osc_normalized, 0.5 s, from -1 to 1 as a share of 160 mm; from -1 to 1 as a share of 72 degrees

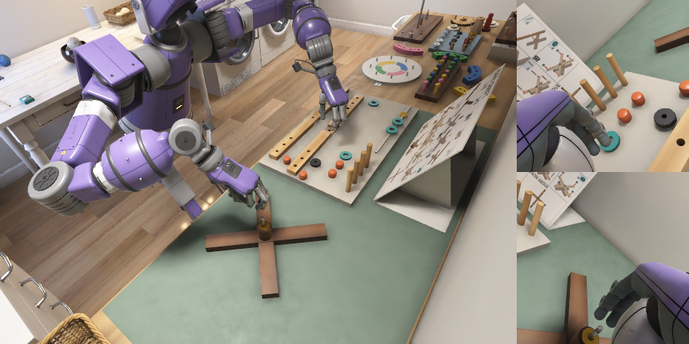R 493 -189 141, 0 3 -100, 96 27 1, 47, tips 15 15 125, 24 76 126, 6 77 125, -10 40 66. L 485 232 108, -2 -6 -100, -91 42 -1, 49, tips 15 -13 125, 23 -78 126, 6 -77 126, -10 -40 66. Base. Camera 876 -542 736, -49 52 -70, 79 61 -10

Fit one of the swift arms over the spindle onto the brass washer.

[-0.063, 0.736, -0.117, 0.016, 0.007, -0.071, 0.18, 0.000, 0.004, -0.003, 0.000, 0.000, -0.005, 0.000, -0.005, -0.003, 0.000, 0.000, -0.006, -0.086, 0.673, -0.100, -0.020, 0.008, 0.232, 0.11, 0.003, -0.064, -0.005, 0.000, 0.030, -0.006, 0.000, 0.012, -0.008, 0.000, 0.001, 0.002, 0.000, 0.000, 0.000]
